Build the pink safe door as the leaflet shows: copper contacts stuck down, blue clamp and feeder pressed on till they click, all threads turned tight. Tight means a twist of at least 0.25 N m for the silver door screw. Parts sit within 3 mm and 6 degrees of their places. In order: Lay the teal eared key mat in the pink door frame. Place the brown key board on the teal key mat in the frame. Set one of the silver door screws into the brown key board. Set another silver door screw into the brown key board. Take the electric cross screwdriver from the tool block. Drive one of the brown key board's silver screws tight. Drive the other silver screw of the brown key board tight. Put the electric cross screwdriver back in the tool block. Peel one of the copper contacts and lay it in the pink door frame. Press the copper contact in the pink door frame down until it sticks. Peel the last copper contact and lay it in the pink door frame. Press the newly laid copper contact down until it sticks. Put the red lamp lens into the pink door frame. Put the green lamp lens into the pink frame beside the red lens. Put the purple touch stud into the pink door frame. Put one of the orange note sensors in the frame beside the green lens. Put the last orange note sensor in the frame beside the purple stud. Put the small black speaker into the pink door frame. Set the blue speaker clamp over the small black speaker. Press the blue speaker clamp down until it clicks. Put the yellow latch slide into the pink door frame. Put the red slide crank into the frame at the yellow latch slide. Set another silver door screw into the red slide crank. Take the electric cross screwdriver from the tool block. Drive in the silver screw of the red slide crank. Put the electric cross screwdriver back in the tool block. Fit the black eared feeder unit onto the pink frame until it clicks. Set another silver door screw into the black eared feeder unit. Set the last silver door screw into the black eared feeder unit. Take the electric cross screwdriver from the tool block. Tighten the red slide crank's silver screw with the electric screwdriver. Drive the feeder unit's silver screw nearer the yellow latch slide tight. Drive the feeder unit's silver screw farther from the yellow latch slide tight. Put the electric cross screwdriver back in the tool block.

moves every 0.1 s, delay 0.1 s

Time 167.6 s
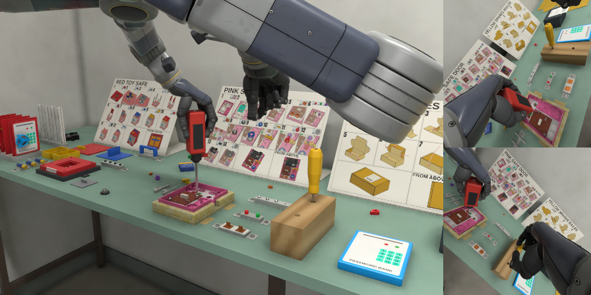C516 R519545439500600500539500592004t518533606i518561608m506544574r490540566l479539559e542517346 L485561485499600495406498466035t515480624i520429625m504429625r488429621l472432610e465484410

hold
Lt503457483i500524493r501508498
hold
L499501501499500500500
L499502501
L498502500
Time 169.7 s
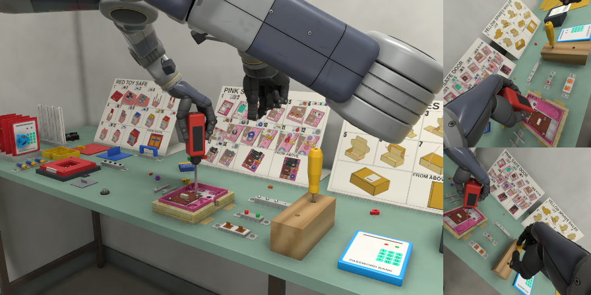C516 R519545438500600500539500592004t518533606i518561608m506544574r490540566l479539559e542517346 L485562485499600495406497465035t515480624i521429626m504429625r488430621l472432610e465485410

L499502499
L499502500
L499503501
hold
L498505500
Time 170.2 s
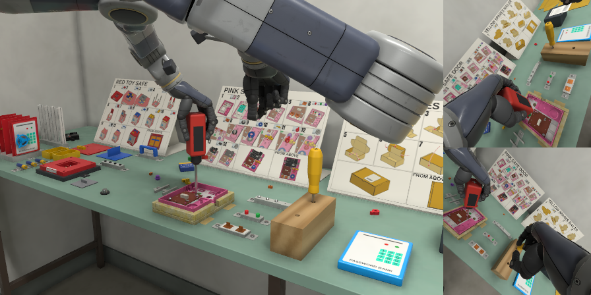C516 R519545438500600500539500592004t518533606i518561608m506544574r490540566l479539559e542517346 L485563485499600495406497465035t515480624i521429626m504429625r488430621l472432610e465486410

L498506499
L497507499
hold
L497505500
hold
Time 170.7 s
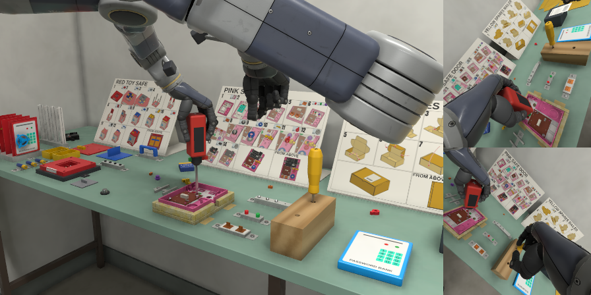C516 R519545438500600500539500592004t518533606i518561608m506544574r490540566l479539559e542517347 L486563485500600495406498465035t516480624i521429626m504429625r488430620l472432610e464486411

hold
hold
L497505499
Li499524492m500510498r500507498
hold
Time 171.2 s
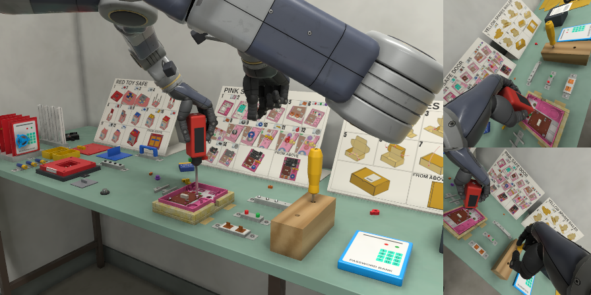C516 R519545438500600500539500592004t518533606i518561608m506544574r490540566l479539559e542517347 L485563485500600495406498465035t519480624i520429626m504430625r488432620l472432610e464486410

hold
L498505499t497457482i501525491m501509497r500506498
hold
hold
Lt495457483
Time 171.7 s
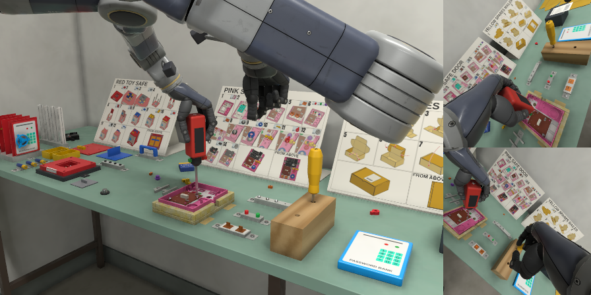C516 R519545438500600500539500592004t518533606i518561608m506544574r490540566l479539559e542517347 L485564485500600495407498464035t520480625i521429625m504431625r488434620l472432610e464486410

hold
hold
L498505499t494457482i499525492
hold
Lt493457482
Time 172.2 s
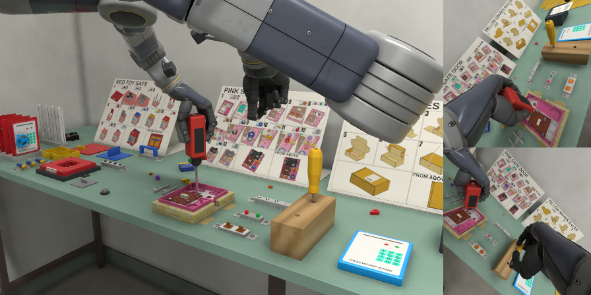C516 R519545438500600500539500592004t518533606i518561608m506544574r490540566l479539559e542517346 L485564485500600495407498464035t519480624i520429625m504431625r488433620l472432610e464487410

hold
hold
hold
Lt494457482
L499505499
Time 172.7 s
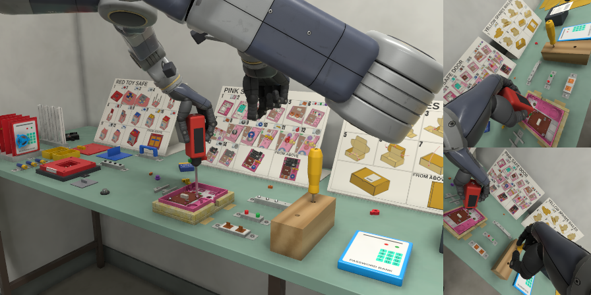C516 R519545438500600500539500592004t518533606i518561608m506544574r490540566l479539559e542517346 L485564485500600495407498464035t516480624i520429625m504430625r488431620l472432610e464487410

hold
Lt500457484i500522493r501509497
hold
Lt503457484r501509497
hold
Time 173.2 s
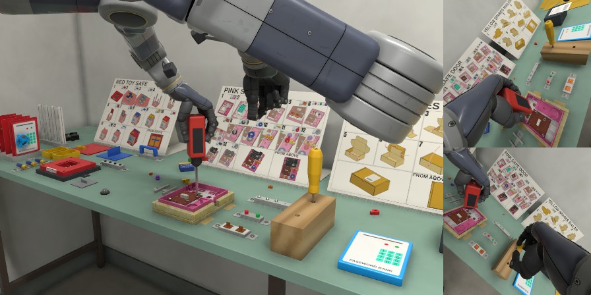C516 R519545438500600500539500592004t518533606i518561608m506544574r490540566l479539559e542517347 L486564485499600495406498465035t510480624i521430625m504429625r488428620l472432610e464487411

Lt505457483
hold
L497504499
Lt506457483r500509498e500499502
hold
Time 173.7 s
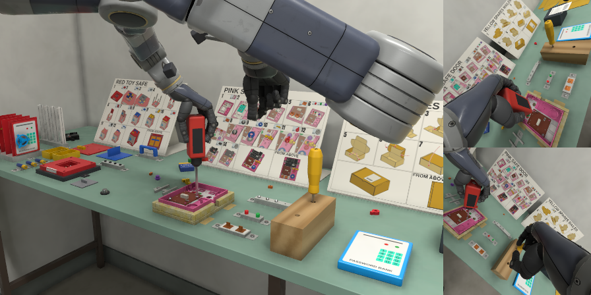C516 R519545438500600500539500592004t518533606i518561608m506544574r490540566l479539559e542517346 L485564485499600495406498465035t511480624i521430625m504429625r489428620l472432610e464486411

L498504500
Lt506457483
hold
hold
hold
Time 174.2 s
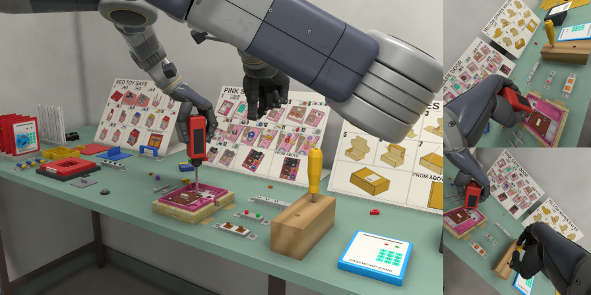C516 R519545438500600500539500592004t518533606i518561608m506544574r490540566l479539559e542517346 L485564485499600495407498465035t517479624i521428625m504429625r488431620l472432610e464486411

Li499525492r500507498
Lt496459484i500527492
L498504497t492459484i501528491r500505499
L498505496t488460484i501529491
Lt485460483m501507498r500503500
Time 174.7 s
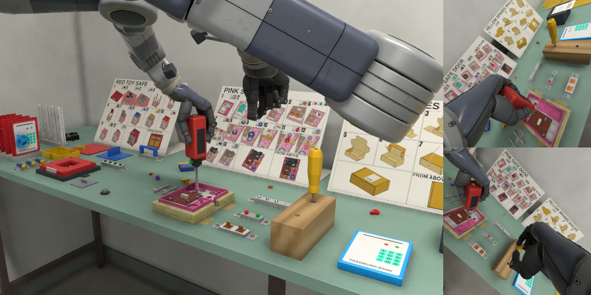C516 R519545439500600500539500592004t518533606i518561608m506544574r490540566l479539559e542517346 L485564486500600495407498463033t526477624i519426625m504431624r488437619l472432610e464486411

hold
hold
hold
Lt485460482i503530490m501508498r501504499
hold
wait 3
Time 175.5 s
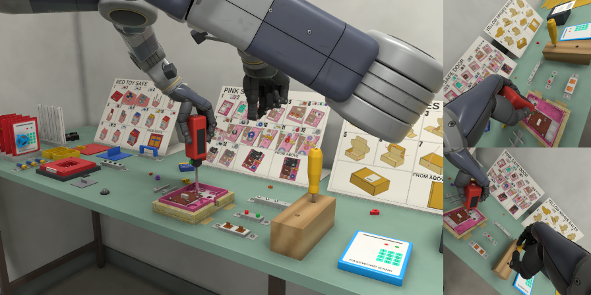C516 R519545438500600500539500592004t518533606i518561608m506544574r490540566l479539559e542517346 L485564485500600495407499463033t525478624i520426625m503432624r489437619l472432610e464486410

L498504498499500501500
L498503498499497501500
L499501498499494501500t485458482i501528491r500503499
L499499499499491501500
L499498499499490500500
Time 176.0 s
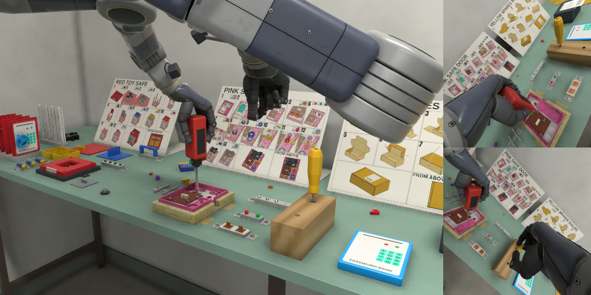C516 R519545438500600500539500592004t518533606i518561608m506544574r490540566l479539559e542517346 L485564485500600495413498451035t521479624i521427625m504431625r488435620l472432610e464485407

L499497500499491500500e500494496
L499496500500491500500t489457482i499526492m501509498r500506498
L499496501500491500500
L499496500499490500500
L499497500499489500500i499524493m501510497r501507498e500492496
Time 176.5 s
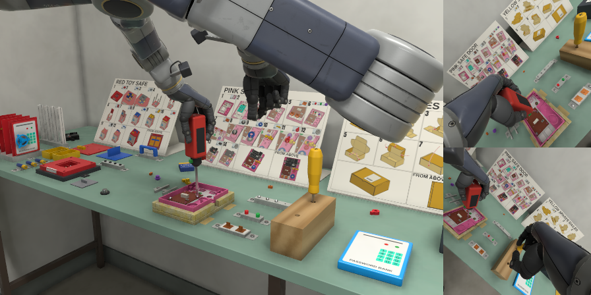C516 R519545439500600500539500592004t518533606i518561608m506544574r490540566l479539559e541517346 L486563486501600494425497434035t513480625i522429625m504429626r488430620l472432610e464483402

L499498500500489500500
L499498500500489500500
L499498500500488500500t499457482i499521493r500509498
L499498500500488501500t502458483r500509497
L499498500499488501500
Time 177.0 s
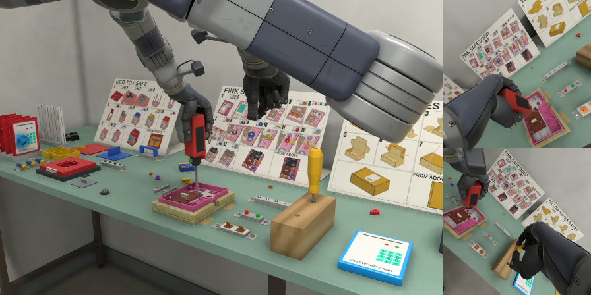C516 R519545439500600500539500592004t518533606i518561608m506544574r490540566l479539559e541517346 L486563486502600495442497419035t504479624i522431625m505428626r489425621l472432610e464480399

L499497500499488500500t508458484r500510497e500489500
L498497501500488500500
L498498501500488500500t510458484
L498499500500491500500t510457484
L499498500501495500500t511457483r499509498
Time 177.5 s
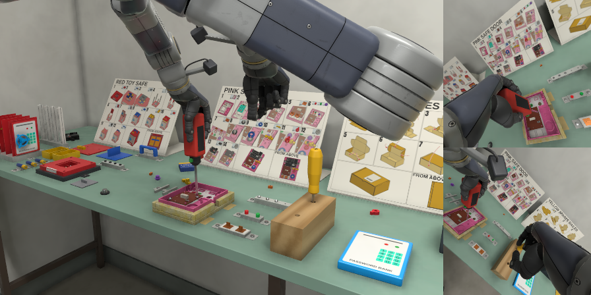C516 R519545439500600500539500592004t518533606i518561608m506544574r490540566l479539559e541516346 L486563486504600495460497408035t507479624i522431625m505428626r489425620l472432610e463476397

L499498500500497500500
hold
Lt509457482m499512496r500509498
hold
R499500498
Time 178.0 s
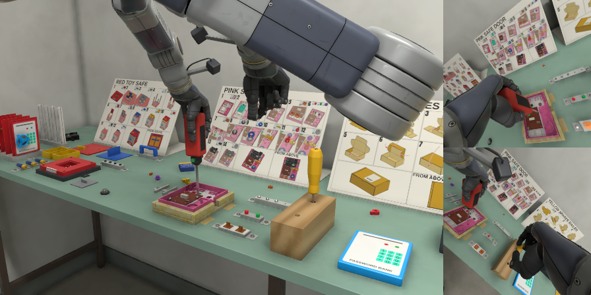C516 R519545439500600500539500592004t518533606i518561608m506544574r490540566l479539559e541516346 L486563486504600495463497407035t513479624i522429625m504428626r489428620l472432610e463476397

R506506493 L498495499t507457483i498523493
R513513486 L498490499
R520520478 L500481498501501500500
R525524473500501500500e486506458 L502476495501504500500
R527526472 L509480489500510500500i499525492
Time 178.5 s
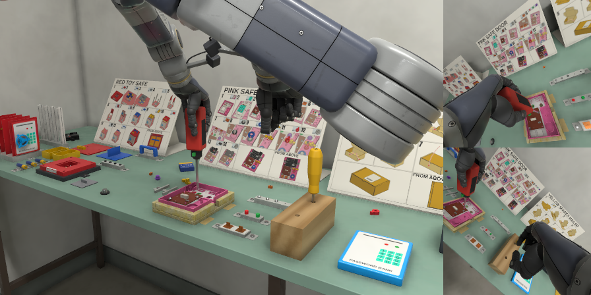C516 R528553430500600500540500592004t518533606i518561608m506544574r490540566l479539559e536519331 L487556485504600495460497408035t515479624i521428626m504428626r489429620l472432610e462472395

R527526473500501499500 L515488484500516500500e498503490
R526526473 L518494481500519500500e498509489
R527526473500501500500 L518495481500519500500e499504495
R528526473 L518494481500518500500e499498496
R527526472 L518494481500518500500e499496497
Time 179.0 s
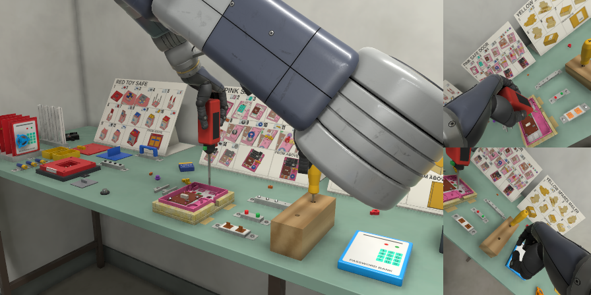C516 R543568415500600500541500591004t518533606i518561608m506544574r490540566l479539559e526520313 L497552476501600495433497426035t515479624i521428626m504428626r489429620l472432610e461473390

R527526472500501499500 L518494480500519499500
R526524474 L518493480499519499500
R518518481500501500500 L518494481499518500500e500509497
R510510488 L518494481500518500500e500514496
R504504495 L518494481500519499500e500507498
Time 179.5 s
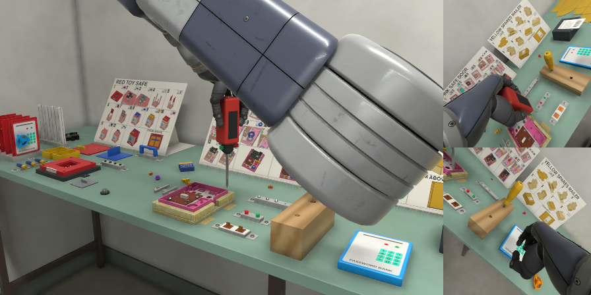C516 R555580404500600500542500591004t518533606i518561608m506544574r490540566l479539559e521518306 L508550465499600494411497454035t515479624i521428626m504428626r489429620l472432610e461475389

L518493481500519499500e501500503
L517494481500518500500e501497504
L518494481500518500500e501499504
L518493481500519499500e502499507
L518493480500519499500e502500507
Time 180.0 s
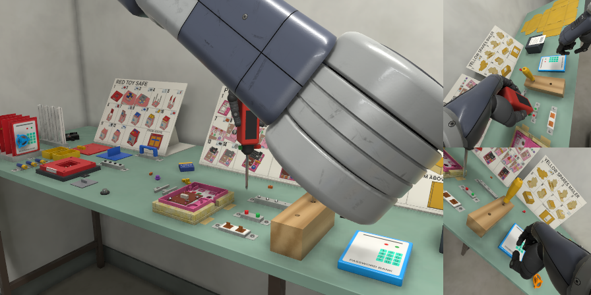C516 R556580403500600500542500591004t518533606i518561608m506544574r490540566l479539559e521518306 L519547454498600495400497492035t515479624i521428626m504428626r489429620l472432610e462475391

L518494480500518500500e502498508
L518494481500518500500
L518493481500518499500
L517493481500519499500
L517493480499519500500
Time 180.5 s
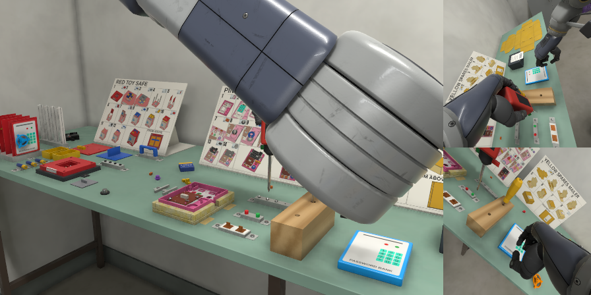C516 R556580403500600500542500591004t518533606i518561608m506544574r490540566l479539559e521518306 L529545444496600496403497524035t515479624i521428626m504428626r489429620l472432610e463475395

L518494480499518500500
L518494481500518499500
L517496481500518499500
L512504485500513499500e503507517
L506512491500508499500e502508513
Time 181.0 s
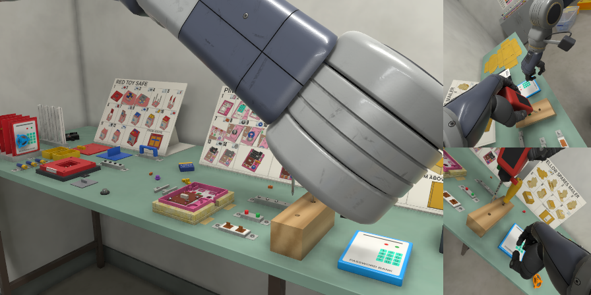C516 R556580403500600500542500591004t518533606i518561608m506544574r490540566l479539559e521518306 L539544434495600497415497553035t516479624i521428626m504428626r489429620l472432610e464478403

L502512496e501507508
L500507498
L498502500500500500500
hold
hold
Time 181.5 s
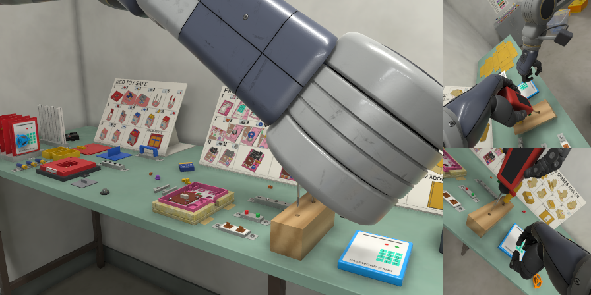C516 R556580403500600500542500591004t518533606i518561608m506544574r490540566l479539559e521518306 L540548433495600497417498556035t516479624i521428626m504428626r489429620l472432610e464480405

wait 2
L498500499500502499500
L498503499500504499500
L498506500500506500500
L498506500500507500500
L498505500500505500500
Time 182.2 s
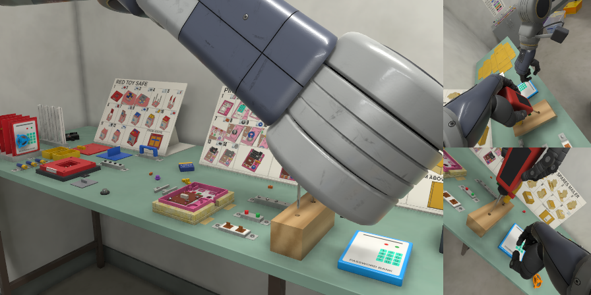C516 R556580403500600500542500591004t518533606i518561608m506544574r490540566l479539559e521518306 L540551433495600497422498563035t516479624i521428626m504428626r489429620l472432610e465483409

L498504499
L498502500
L498501500
L498502500
L498502499
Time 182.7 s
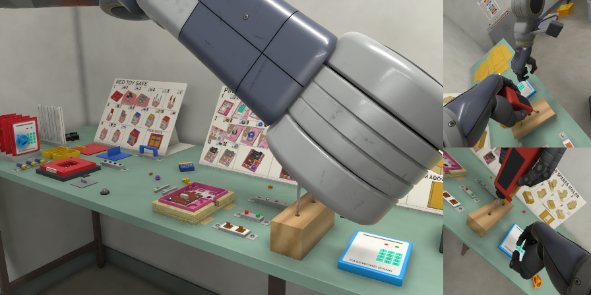C516 R556580403500600500542500591004t518533606i518561608m506544574r490540566l479539559e521518305 L540554433495600497423498564035t516479624i521428626m504428626r489429620l472432610e464484410

hold
L498499499
hold
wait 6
L498500499
L498501499
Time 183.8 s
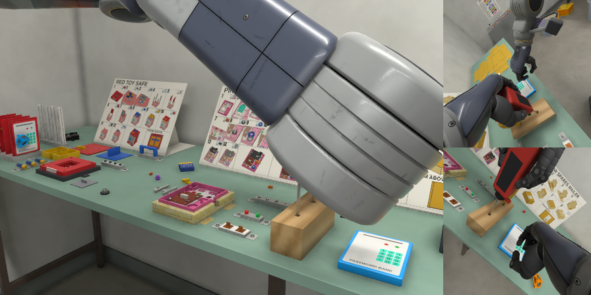C516 R556580403500600500542500591004t518533606i518561608m506544574r490540566l479539559e521518306 L540555433495600497423498564035t516479624i521428626m504428626r489429620l472432610e464485410

L498502500
L498502500
hold
L498499499
hold
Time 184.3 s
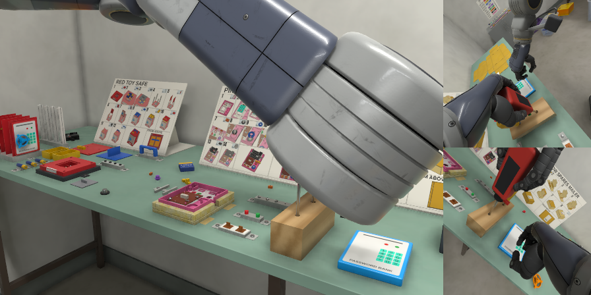C516 R556580403500600500542500591004t518533606i518561608m506544574r490540566l479539559e521518306 L540556433495600497423498564035t516479624i521428626m504428626r489429620l472432610e464486410

hold
L498502500
L498507500
L498512500
L498515500
L498516499
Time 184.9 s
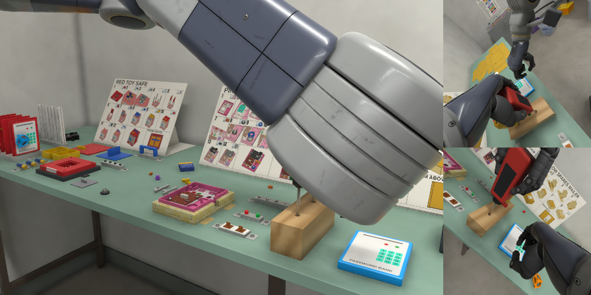C516 R556580403500600500542500591004t518533606i518561608m506544574r490540566l479539559e521518306 L540561433495600497423498564035t516479624i521428626m504428626r489429620l472432610e464489412

L498514500
L498511499
L498508499
L498504499
L498501500
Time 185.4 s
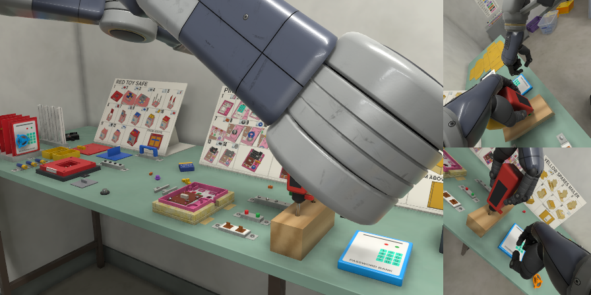C516 R556580403500600500542500591004t518533606i518561608m506544574r490540566l479539559e521518305 L540568433495600497423498564035t516479624i521428626m504428626r489429620l472432610e463493414

hold
Lt503458483m501512496r499506499
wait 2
L498499499t501477494i500513497m500506498r500503499
Lt501500500i500500501m499500500r501500500
Lt500501500i500498500m500498500r501498500l500498500
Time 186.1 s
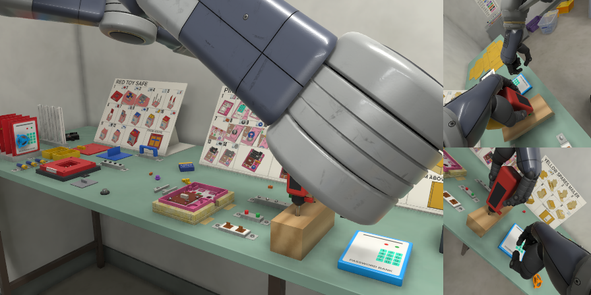C516 R556580403500600500542500591004t518533606i518561608m506544574r490540566l479539559e521518306 L540569433495600497423498564036t516479625i521428626m504428626r488429620l472432610e463494414

Lt500502500i500497500m500497500r500497500l500497500
L498498500t500502499i500497499m500496500r500496500l500495500
Lt499508499i500493499m500493500r500492500l500489500
Lt499512500i500489500m500489500r500486501l501487500
Lt499508500i500493500m500493500r499490501
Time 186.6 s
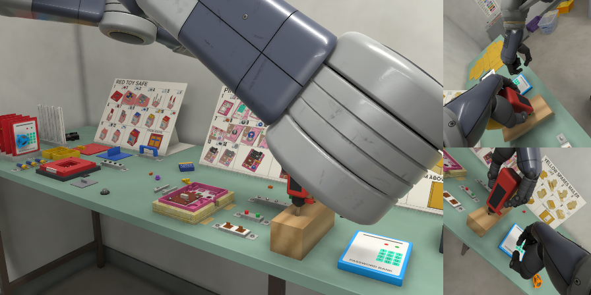C516 R556580403500600500542500591004t518533606i518561608m506544574r490540566l479539559e521518306 L540568433495600497423498564050t515486624i521421625m504421626r488422620l472422610e463493414

Lt500503500r499497501l500494499
Lr500501500l499496500
Lt500499500r500501500
Ll500499500
hold
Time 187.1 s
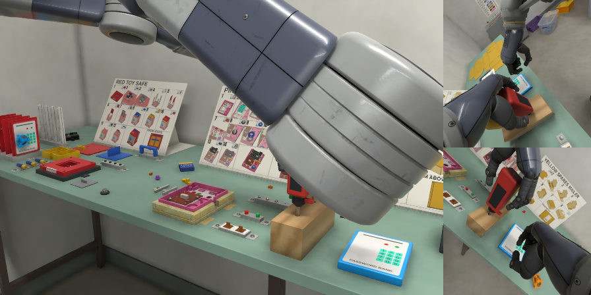C516 R556580403500600500542500591004t518533606i518561608m506544574r490540566l479539559e521518306 L540569433495600497423498564060t515491624i521416625m504416626r487415621l472413609e463494414

hold
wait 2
L498491499
L498482499e503488498
L498475500
L498471500500501500500
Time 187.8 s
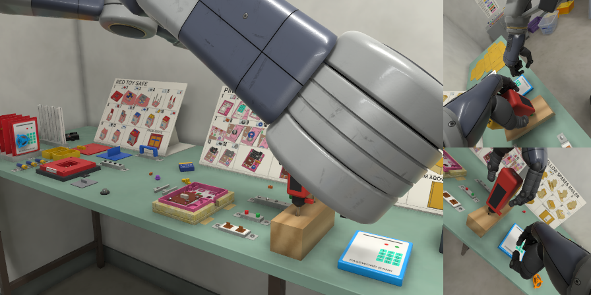C516 R556580403500600500542500591004t518533606i518561608m506544574r490540566l479539559e521518306 L540562433495600497423498564060t515491624i521416625m504416626r487415621l472413609e464489412

L498469499
L498468500
L498466500
L498466499e501481497
L497474500
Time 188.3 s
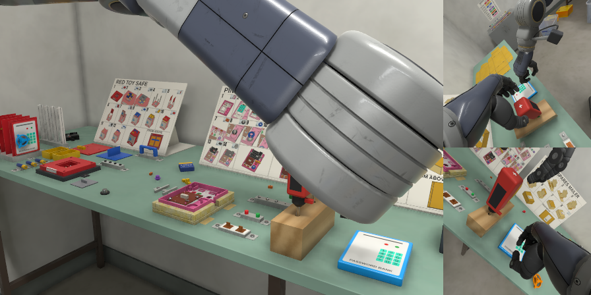C516 R556580403500600500542500591004t518533606i518561608m506544574r490540566l479539559e521518306 L540545433495600497423498564060t515491624i521416625m504416626r487415621l472413609e465480409

L497484500
L498492500
hold
hold
hold
hold
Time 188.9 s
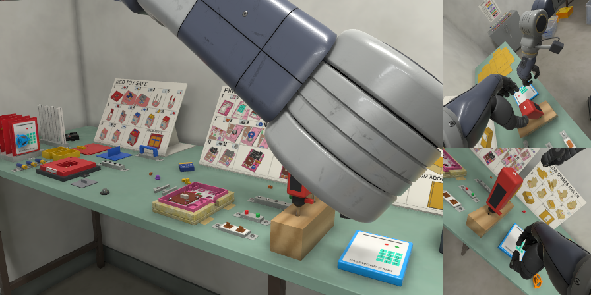C516 R556580403500600500542500591004t518533606i518561608m506544574r490540566l479539559e521518306 L539541433495600497424498564060t515491624i521416625m504416626r487415621l472413609e465477408

Lt500502501i499497501m500505498r500501500
Lt500509501i498490501m500519489r500515496l500505501
Lt500516500i496484499m501537468r501538478l503529495
Lt500517498i495484497m502533460r502539459l507548473
Lt500512498m502518464r503525457l506539455
Lr502508472l502516460
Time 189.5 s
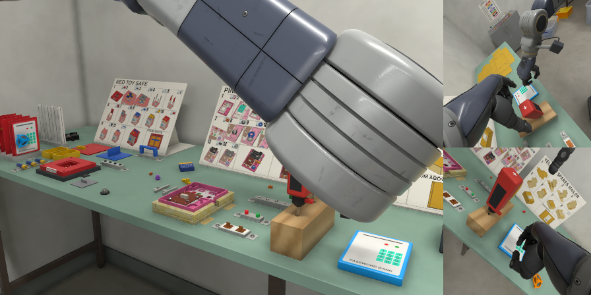C516 R556580403500600500542500591004t518533606i518561608m506544574r490540566l479539559e521518306 L539541433495600497424498564068t515510624i516396624m506456583r490459581l479461583e465477408

Lm500501492l500501481
Li500499500m500500497l500498492
Lr500499495
hold
hold
